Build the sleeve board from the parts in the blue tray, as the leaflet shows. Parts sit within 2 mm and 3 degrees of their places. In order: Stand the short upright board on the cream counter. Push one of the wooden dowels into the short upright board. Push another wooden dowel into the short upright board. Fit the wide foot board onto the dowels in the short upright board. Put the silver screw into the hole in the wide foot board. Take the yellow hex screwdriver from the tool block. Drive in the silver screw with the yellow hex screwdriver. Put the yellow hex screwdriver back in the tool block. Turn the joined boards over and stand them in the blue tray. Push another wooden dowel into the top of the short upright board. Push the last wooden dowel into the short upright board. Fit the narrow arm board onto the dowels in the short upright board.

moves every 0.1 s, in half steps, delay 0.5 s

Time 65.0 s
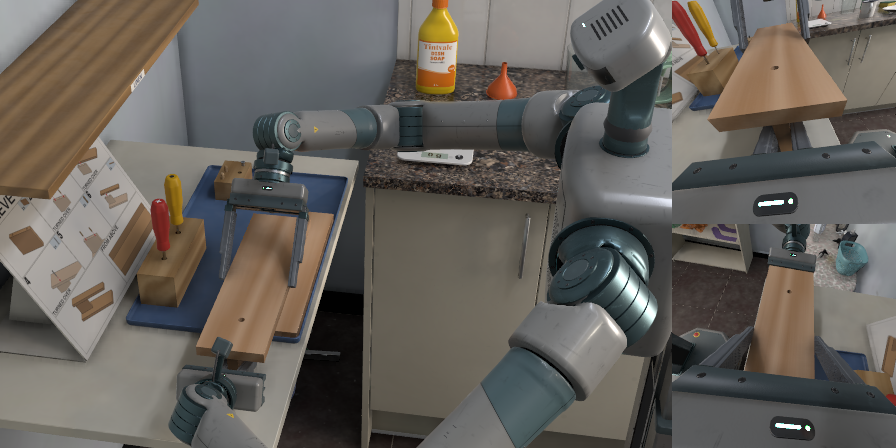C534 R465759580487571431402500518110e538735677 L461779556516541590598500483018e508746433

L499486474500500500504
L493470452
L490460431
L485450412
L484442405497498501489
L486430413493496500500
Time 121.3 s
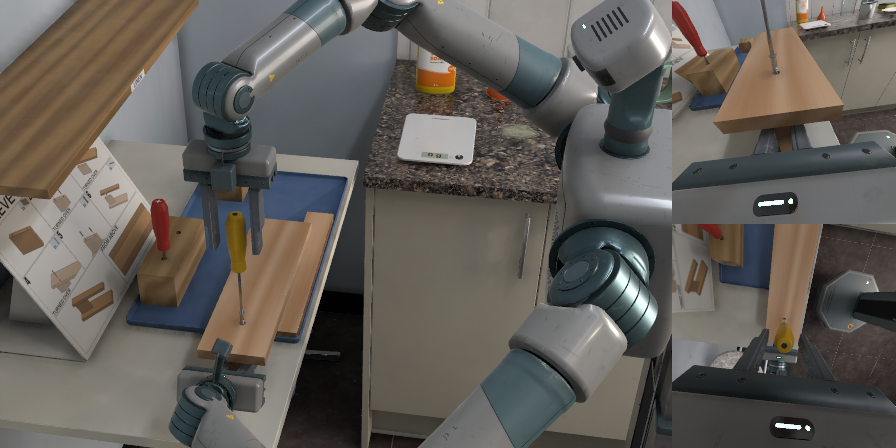C534 R460721553500600502598500482056e519640613 L461779555516541590598500483018e508746433

R502498501500358500500
R503498502500358500500
R503498502501358498500
R503498502501358498500e487532506
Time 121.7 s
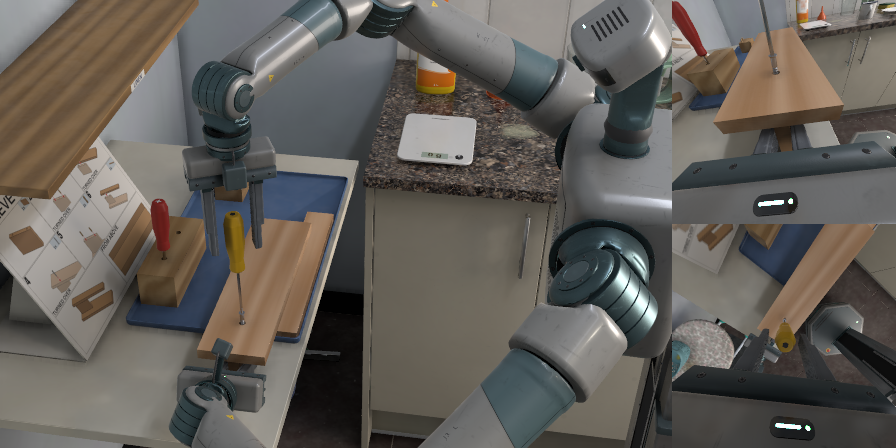C534 R460721554500600501592499538056e517645617 L461779555516541590598500483018e508746433

R502498501499358497500
R502498501499358497500
R503498502499358497500
R503498502500358500500
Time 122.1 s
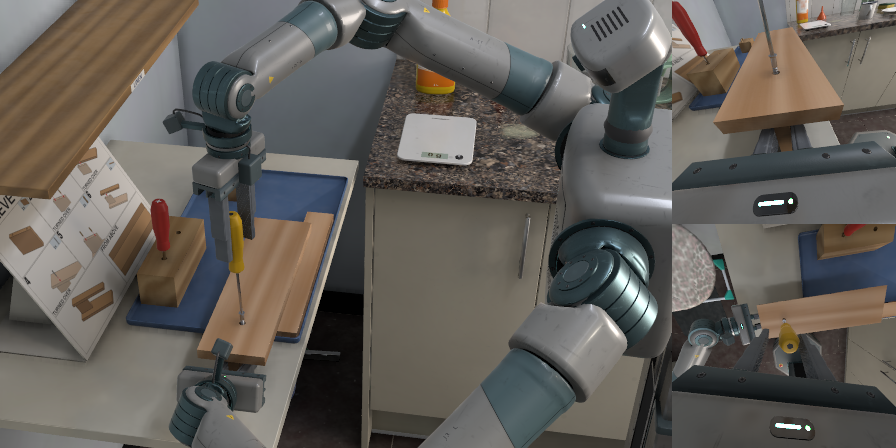C534 R460721553500600501536499593056e514650619 L461779555516541590598500483018e508746433

R503498502500358500500
R503498502500358500500
R501498503501358498500
R503498502499358497500
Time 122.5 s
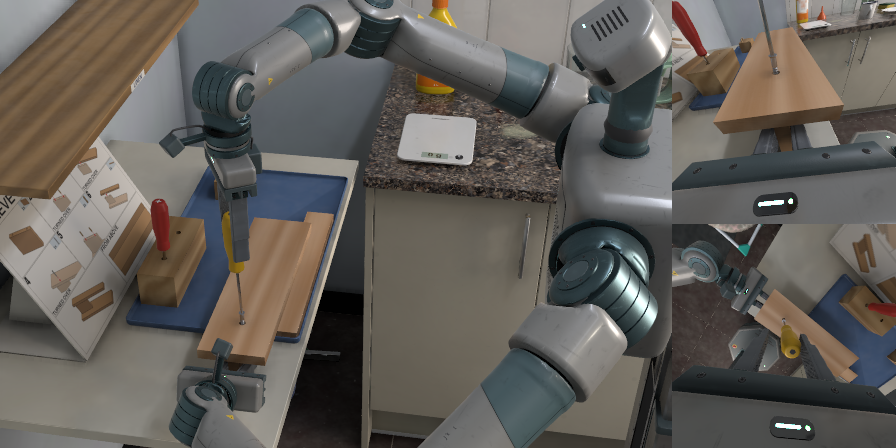C534 R460720553500600501458499591056e512655621 L461779555516541590598500483018e508746433

R502498501499358497500e491522495
R503498502501358498500
R503498502501358498500
R503498502501356498500
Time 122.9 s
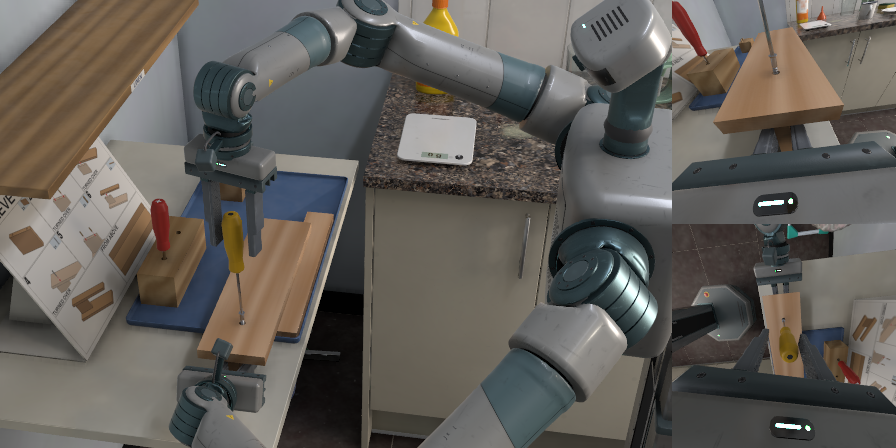C534 R460720553500600501405499532056e510660622 L461779555516541590598500483018e508746433

R503498502501356498500
R502498501498358499500
R503500502499358497500
R502498504500366500500
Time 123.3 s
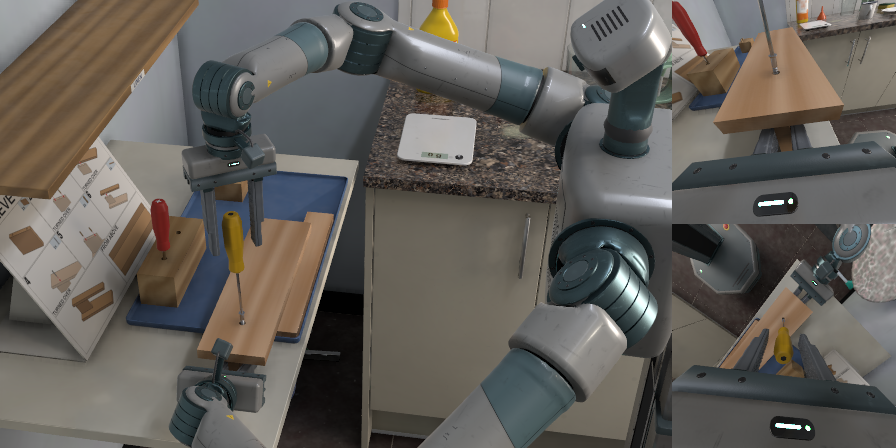C534 R460720553500600501411500454056e509664622 L461779555516541590598500483018e508746433

R503498502500402500500
hold
R502498501500478500500
R502498501500494500460
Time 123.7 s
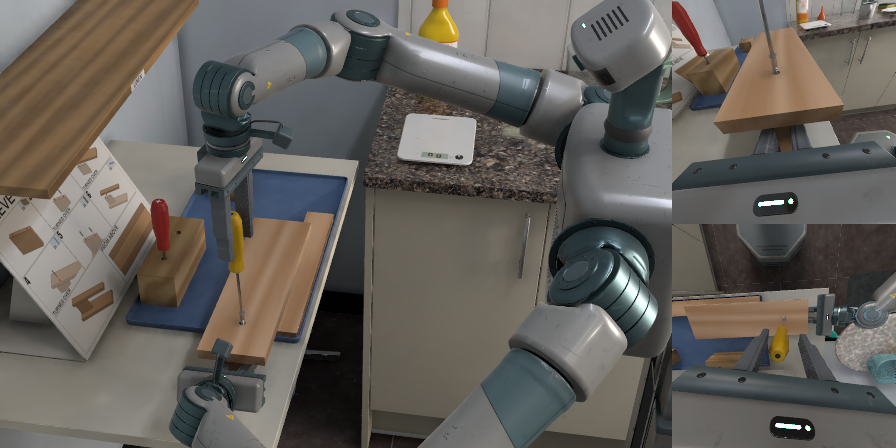C534 R460720553500600501473501404056e508667622 L461779555516541590598500483018e508746433

R502498501500498500460
R503498502500500500465
hold
R503498502500508500500
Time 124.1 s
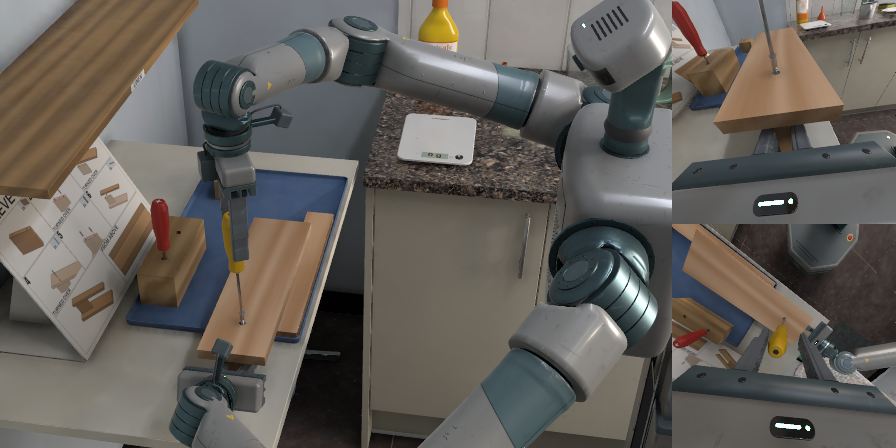C534 R460720554500600501532501405056e508669622 L461779555516541590598500483018e508746433

R503500502500546500500
R503502502500588500500
R503502502499622502500
R503502502499638502500e504486498
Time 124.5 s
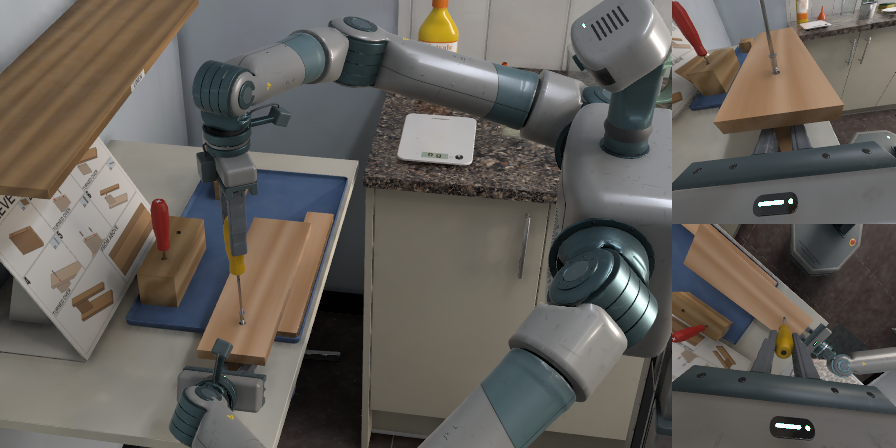C534 R460720553500600501535501406027e507669622 L461779555516541590598500483018e508746433

R503502502499644502500
R502502501499646502500
R502502501499646502500
R502502501499644502500
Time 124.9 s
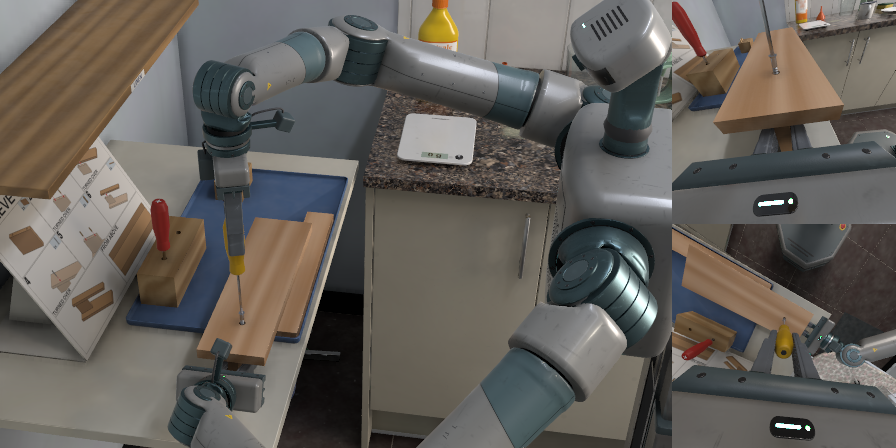C534 R460720554500600501508501400027e508669622 L461779555516541590598500482018e508746433

R502502501499644502500e506480497
R502502501499644502500
R502504501498646503500
R502504501498646503500
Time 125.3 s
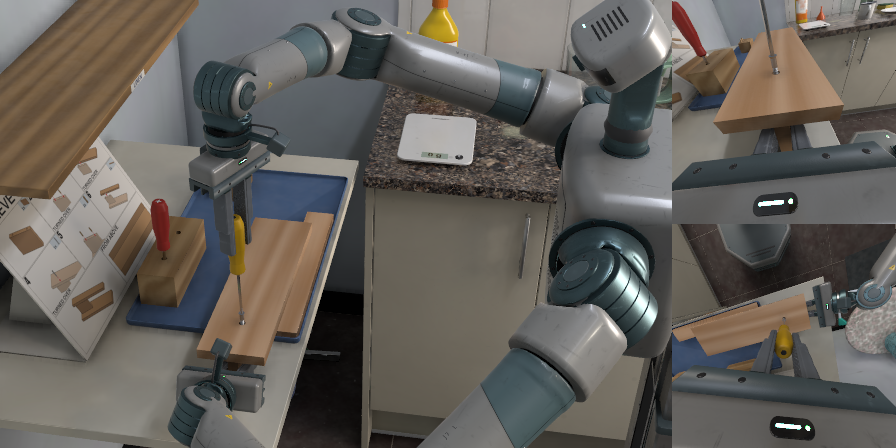C534 R460720554500600502434501425027e509666622 L461779555517541590598500482018e508746433

R502504501498646503500
R502504501498646503500
R502504501500646504500
R502504501501644503500e511474490
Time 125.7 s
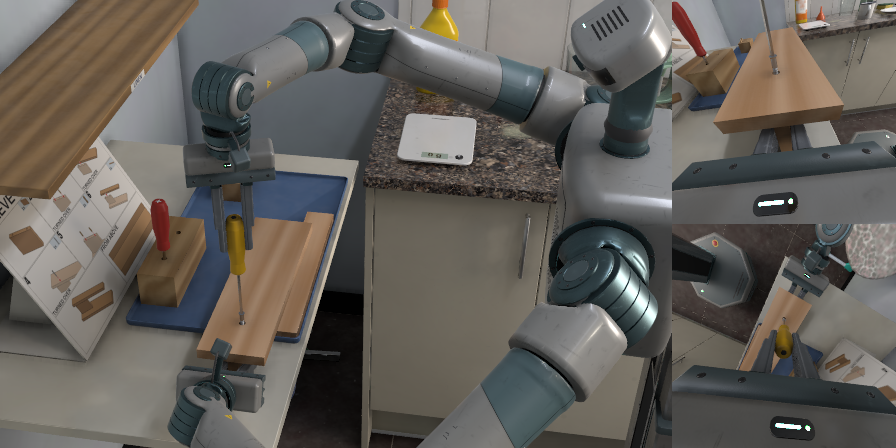C534 R460720554501600502400501495027e510662621 L461779555517541590598500482018e508746433

R500504500501644503500
R499504502501646503500
R501504503500646504500
R501504503500646504500
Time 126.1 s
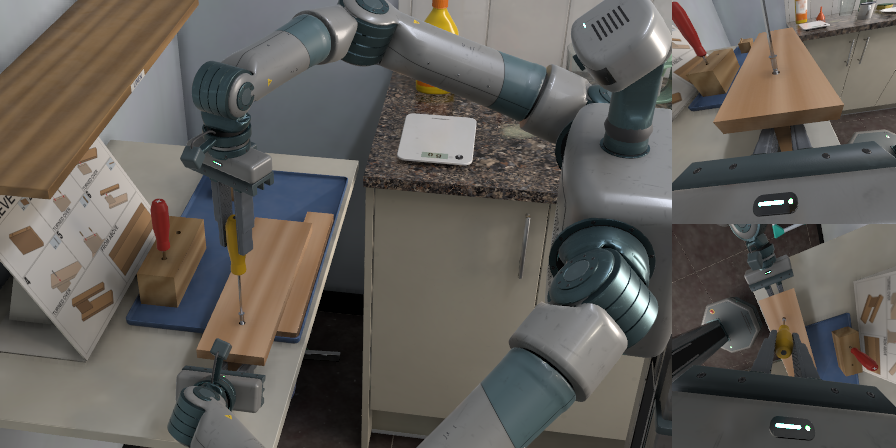C534 R460720554501600501421500561027e511659621 L461779555517540590598500482018e508746433

R501504503500646504500
R501504503501646503500
R501504503501646503500
R501504503501646503500e516466477
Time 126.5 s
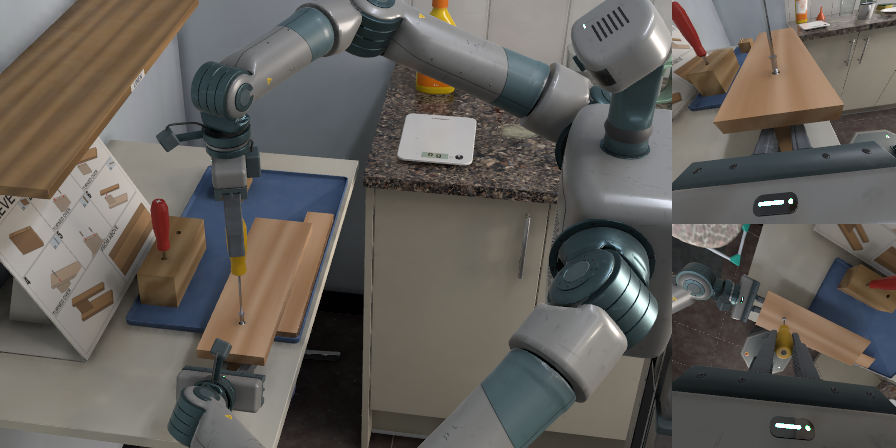C534 R460721553501600501499499600027e513654620 L461779555517540590598500482018e508746433

R501504503501646503500
R501504503501638503500
R501504503502600501500
R502504504502558501500
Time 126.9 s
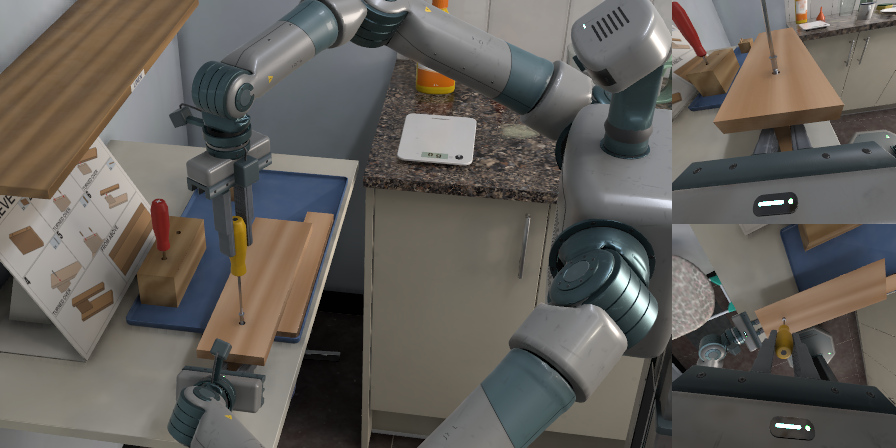C534 R460721553501600501572499570027e515649619 L461779555517540590598500482018e508746433

R502504504
hold
hold
hold
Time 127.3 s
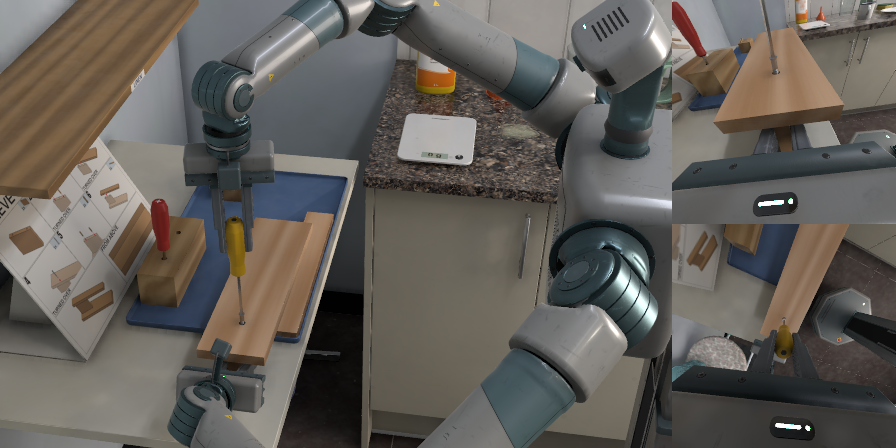C534 R460721553500600500600500499027e518643616 L461779555517540590598500482018e508746433

R502504504502502501529
hold
hold
hold
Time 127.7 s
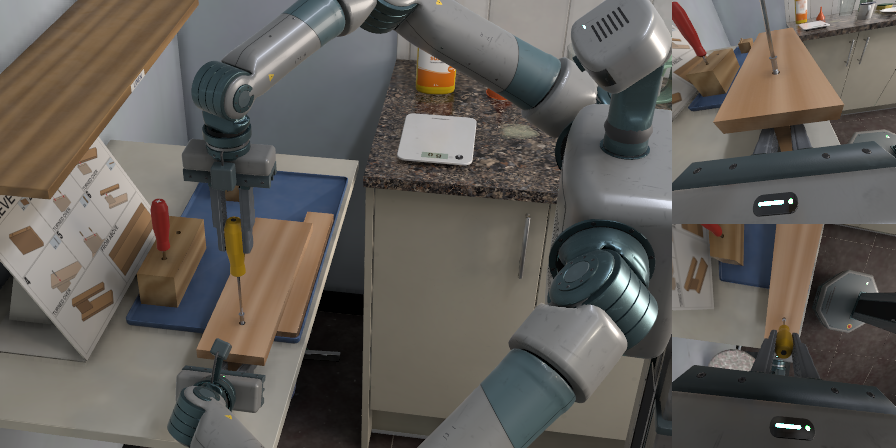C534 R460721553500600501599500483027e519641614 L461779555517540590598500482018e508746433

R502498501500476500500
R502498501498432499500
R503498502498394499500
R503498502498370499500
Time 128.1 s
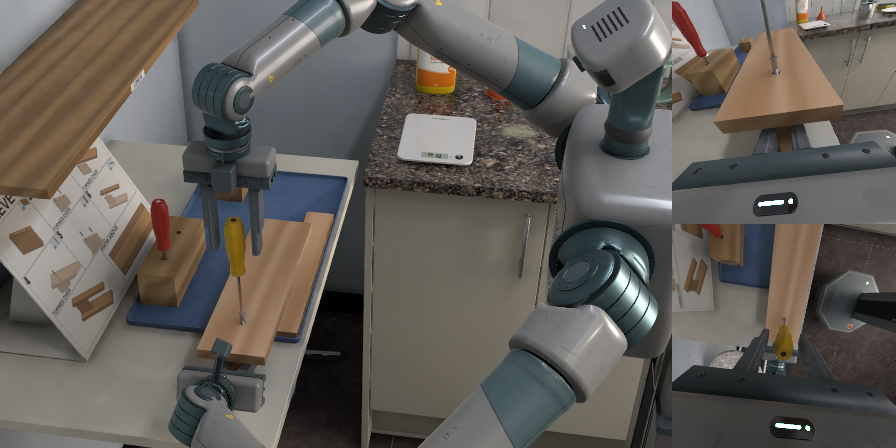C534 R460722554500600501598500482056e519641614 L461779555516541590598500482018e508746433

R503498502500362500500
R503498502501358498500
R503498502501358498500
R502498501501358498500
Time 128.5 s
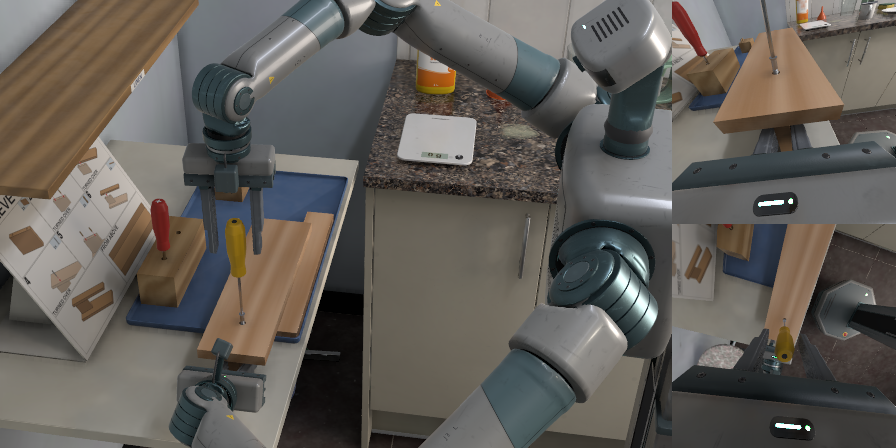C534 R460721553500600501600500502056e518642615 L461779555516541590598500483018e508746433

R501498503498358499500
R502498504498358499500e486532508
R502498504498358499500
R503498502500358500500
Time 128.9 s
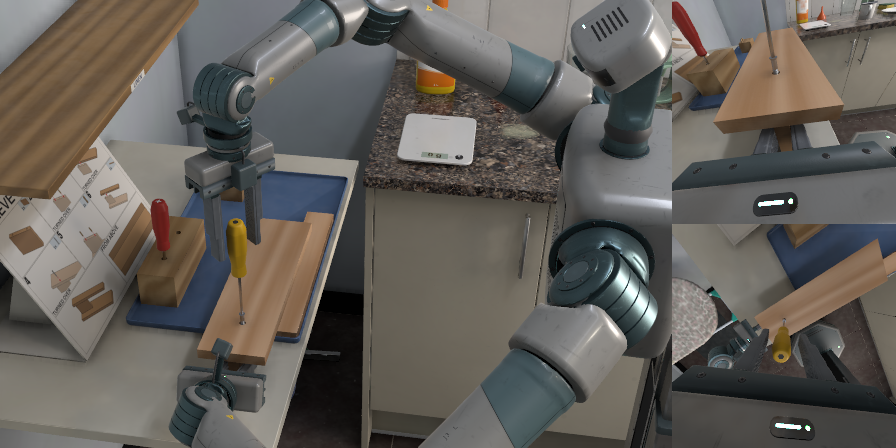C534 R460721553500600501569499572056e516648618 L461779555516541590598500483018e508746433

R503498499500358500500
R502498501501358498500
R503498502501358498500
R503498502501358498500
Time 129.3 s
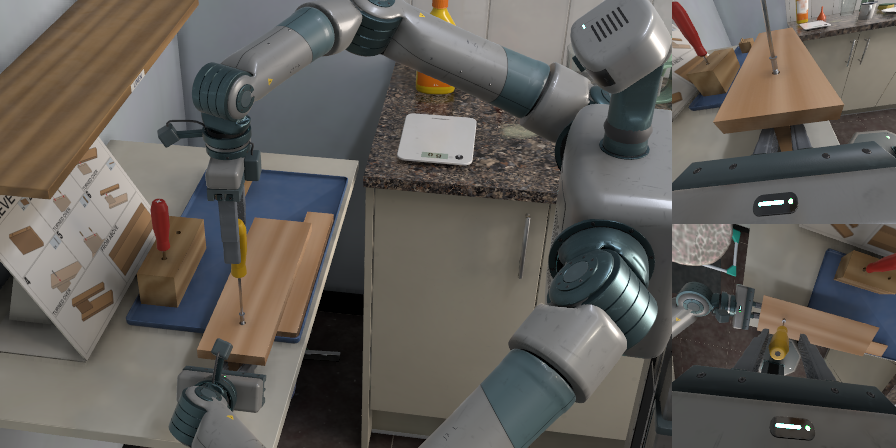C534 R460721554500600501496499600056e513654620 L461779555516540590598500483018e508746433

R503498502500358500500
R503498502501358498500
R503498502501358498500
R502498501499358497500e493520496
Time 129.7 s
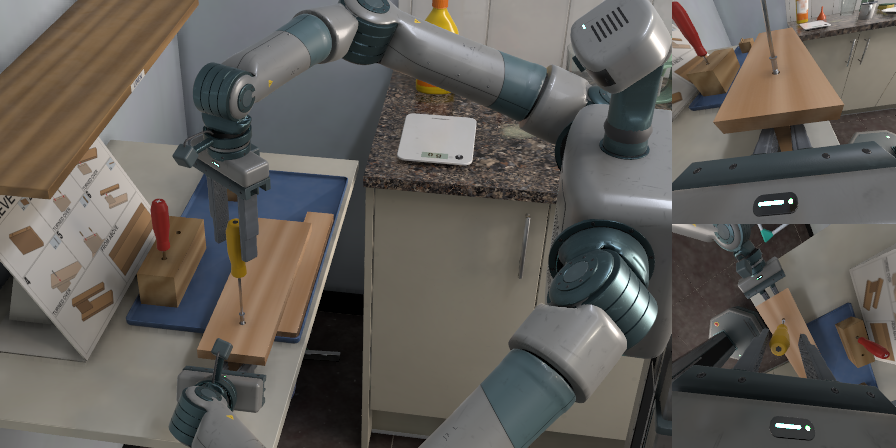C534 R460721554500600501425499566056e511658621 L461779555516541590598500483018e508746433

R502498501499358497500
R503498502499358497500
R503498502500358500500
R503498502500358500500
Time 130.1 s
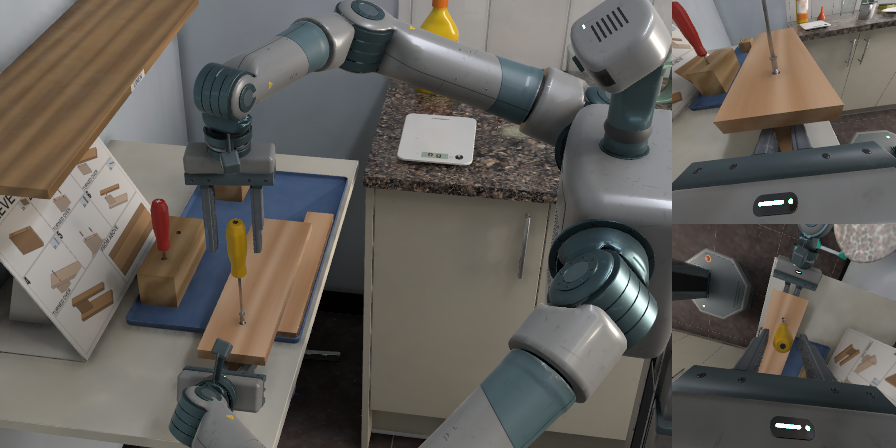C534 R460721554500600501400500492056e510662622 L461779555516541590598500483018e508746433

R503498502500358500500
R503498502501358498500
R502498501501382498500
R502498501501424498500
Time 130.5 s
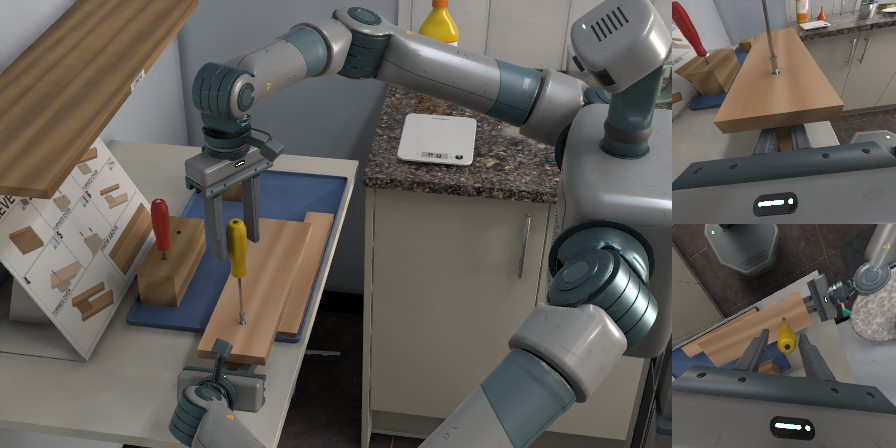C534 R460721554500600501437501422056e509665622 L461779555516541590598500483018e508746433

hold
hold
R503498502499498502460
R503500502499500502460
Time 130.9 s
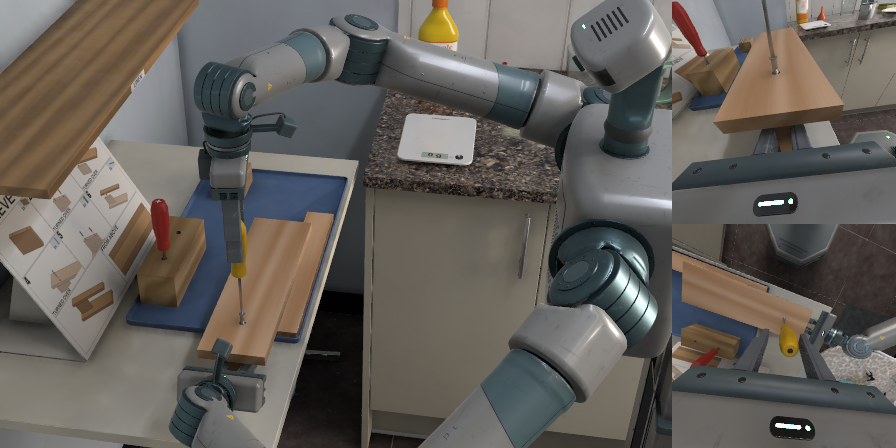C534 R460721553500600501512501401056e508669622 L461779555516541590598500483018e508746433

R503500502500500500465
R503500502500500500500
R502500501500524500500
R503502502500568500500
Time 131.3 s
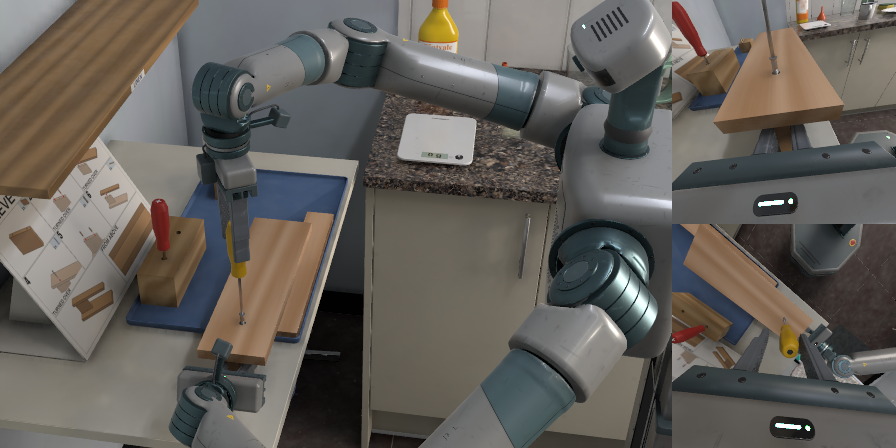C534 R460721553500600501535501406050e507670622 L461779555516541590598500483018e508746433

R502502504499608502500
R503502502499632502500
R503502502499642502500e504484498
R502502501499646502500
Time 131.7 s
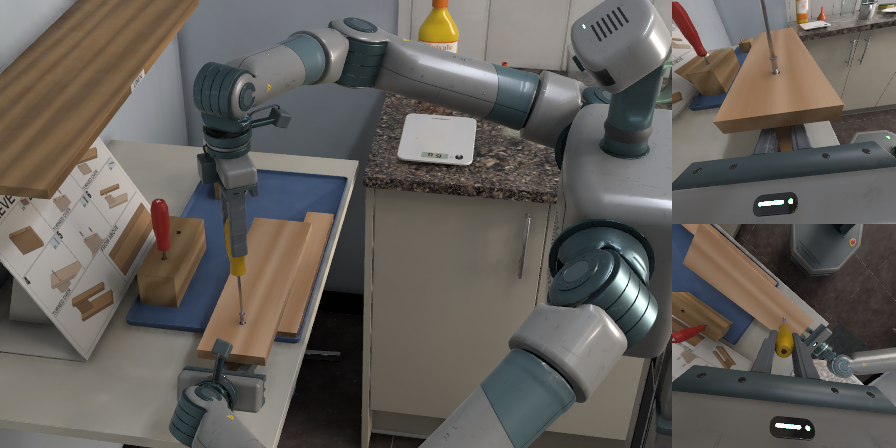C534 R460721553500600501535501406027e507670622 L461779555516540590598500483018e508746433

R502502501499646502500
R502502501499646502500
R502502501499646502500
R502504501499646502500
